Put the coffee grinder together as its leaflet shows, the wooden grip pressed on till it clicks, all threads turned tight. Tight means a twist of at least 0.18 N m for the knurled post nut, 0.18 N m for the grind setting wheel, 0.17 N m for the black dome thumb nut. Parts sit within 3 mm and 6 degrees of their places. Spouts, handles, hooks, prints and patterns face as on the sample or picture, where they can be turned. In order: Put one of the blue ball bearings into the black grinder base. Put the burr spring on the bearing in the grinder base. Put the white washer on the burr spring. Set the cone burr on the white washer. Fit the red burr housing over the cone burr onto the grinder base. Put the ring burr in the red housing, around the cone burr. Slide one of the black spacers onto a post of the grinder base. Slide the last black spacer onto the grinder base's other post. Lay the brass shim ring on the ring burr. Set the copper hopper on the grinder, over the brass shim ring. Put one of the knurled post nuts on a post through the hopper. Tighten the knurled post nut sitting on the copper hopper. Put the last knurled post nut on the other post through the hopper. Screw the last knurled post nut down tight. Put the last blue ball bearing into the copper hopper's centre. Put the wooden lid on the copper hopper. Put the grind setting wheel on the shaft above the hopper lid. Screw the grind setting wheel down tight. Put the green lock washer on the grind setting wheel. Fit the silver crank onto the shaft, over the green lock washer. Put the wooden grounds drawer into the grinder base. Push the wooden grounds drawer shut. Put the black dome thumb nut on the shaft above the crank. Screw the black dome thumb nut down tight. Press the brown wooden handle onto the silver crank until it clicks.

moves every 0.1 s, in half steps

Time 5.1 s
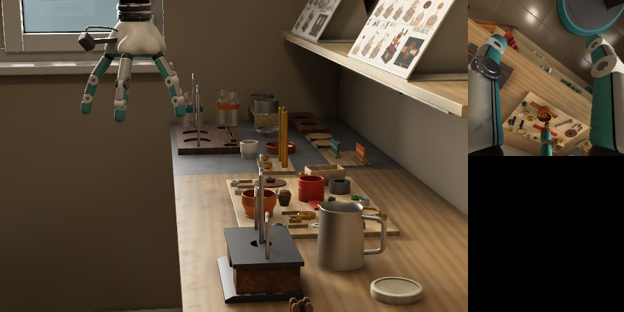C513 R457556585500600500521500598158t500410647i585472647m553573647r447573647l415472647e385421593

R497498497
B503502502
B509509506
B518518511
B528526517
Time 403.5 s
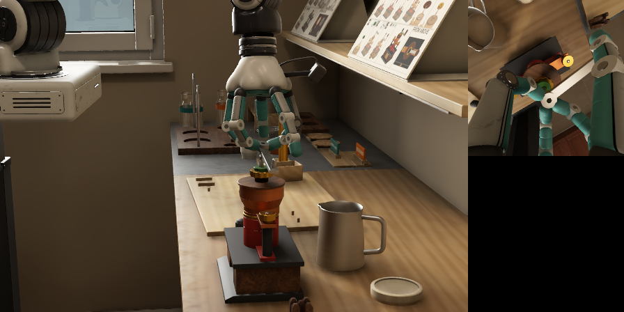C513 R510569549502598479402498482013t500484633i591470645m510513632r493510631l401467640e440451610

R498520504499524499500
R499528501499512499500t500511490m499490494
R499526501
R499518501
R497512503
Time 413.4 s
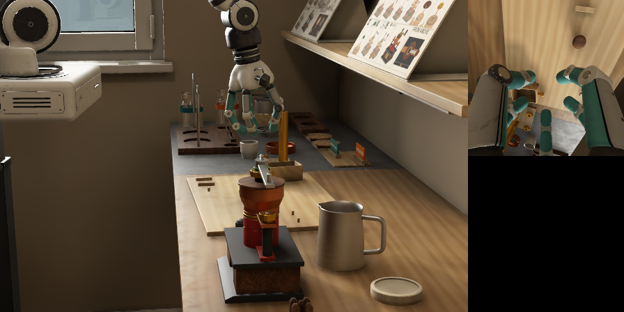C513 R514584678517598504418511556057t500463646i535489646m521529646r478530646l465489646e439445653

R499520549489434494500
R500522554489436494500
R500528554489436494500
R500532557492436494500
R500536557492438494500
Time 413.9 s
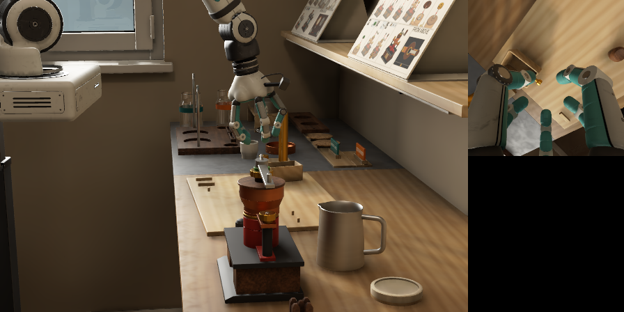C513 R515592693519598505402519496057t500463646i535489646m521529646r478530646l465489646e444450662

R498538555490446495500
R498536542493464495500
R499528525497482497500
R498514510
hold
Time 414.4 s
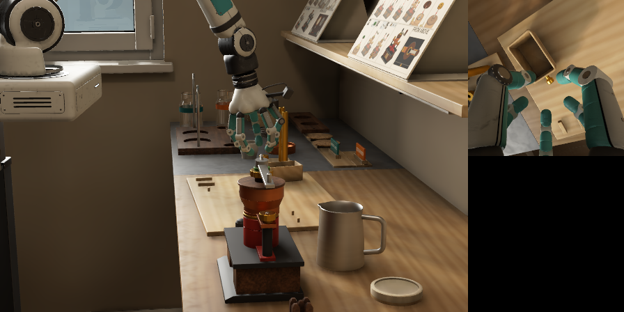C513 R515599702520598505406521472057t500463646i535489646m521529646r478530646l465489646e449456669

hold
R499498499
R499502499
R499518499
R499536499500502500500
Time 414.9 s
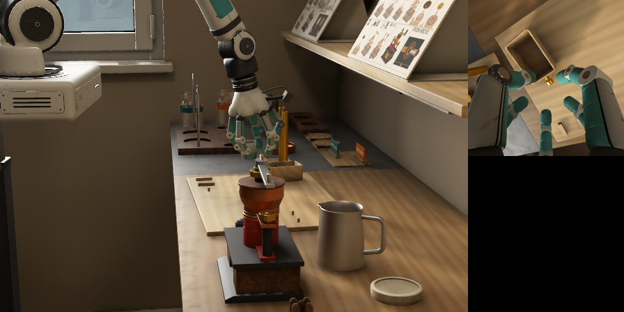C513 R515602702520598505406521473057t500463646i535489646m521529646r478530646l465489646e450457669

R499554499500504500500
R499562499
R497552497501502499500
R497532497
R497512497
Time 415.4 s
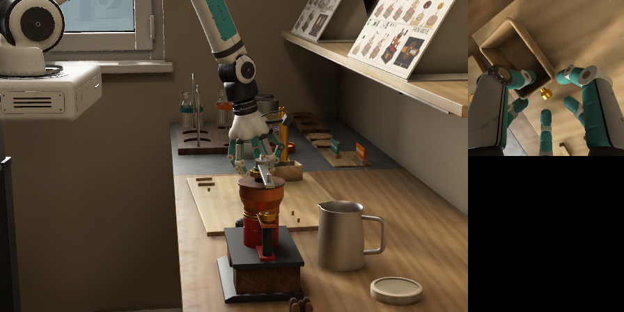C513 R515616702520598505406521475057t500463646i535489646m521529646r478530646l465489646e457466673

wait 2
R499498499t500501500i499500500m499499500r501499500l501500500
Rt500505500i496501500m497496500r503496500l504501500
Rt500508500i493502500m495494500r505494500l507502500
Rt500510500i490503500m494492500r506492500l510503500
Rt500511500i489503500m493491500r506491500l511504500
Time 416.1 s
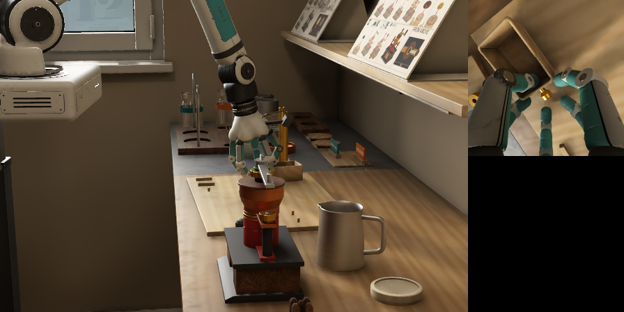C513 R515616702520598505406521475043t500471647i529491646m517524647r483524646l471491646e457466673

Rt500511500i489503500m493490500r507490500l511504500
Rt500498500i489503500m493490500r507490500l511503500
Rt500503498i496501499m498497499r502497499l504500499
Rt500506497i497500497m499498497r501498497l503499497
Rt500510497i496501496m498496496r502497496l504501496
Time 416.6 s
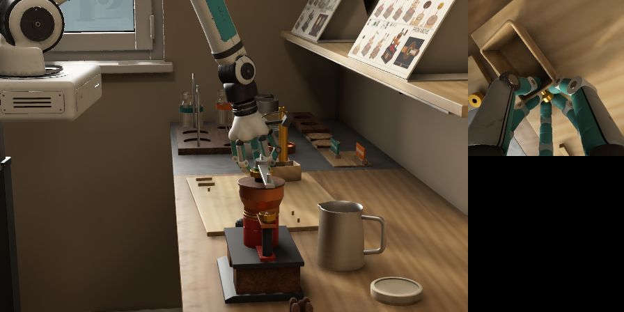C513 R515616702520598505406521475023t500476647i517495645m510514646r490514645l483495645e457466673

Rt500507498i498500498m499498498r501498498l502500498
Ri498499499m498497498r501499499l502499499
Rt500506497l501498500
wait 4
R497498497
hold
Rr502499499l500498501
hold
hold
R499480499
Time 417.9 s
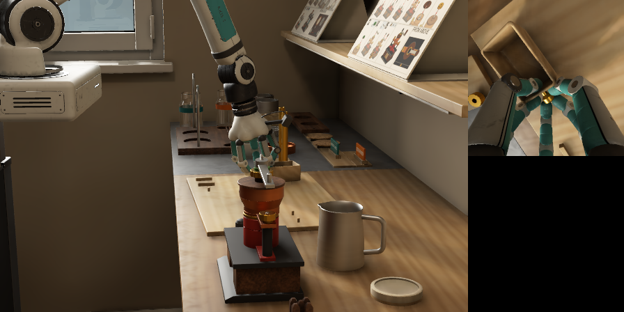C513 R515616702521598505406521475020t500478647i516496644m509514645r491513643l484496644e457466673

R499458496
R502438487501506501500
R506424473504514502500
R507422456508534500500t500508497m500496499r501498499l501499500
R505430439511556501500t500509496i498500499m499495498r502497498l502499499
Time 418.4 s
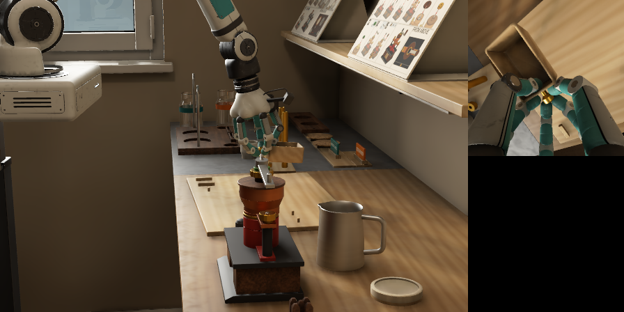C513 R516599696521598506403521489020t500477647i516495644m509514644r491513643l484496644e449455666

R500444431513564502500i497500499m498494498r502496498l503499499
R495458429514564501500t500510495m498494497
R492468432514564501500l501499500
R489474434514566501500
R488478436514566501500
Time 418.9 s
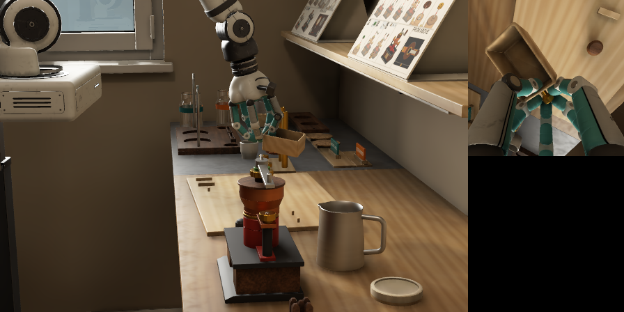C513 R515588678523597506415517550019t500478647i516495644m509513644r491512643l486496643e441447655

R489482437515564502500
R488486438515564502500
R488488441514564501500
R486490443514564501500i498501499m499494497l499500500
R486490445517564501500
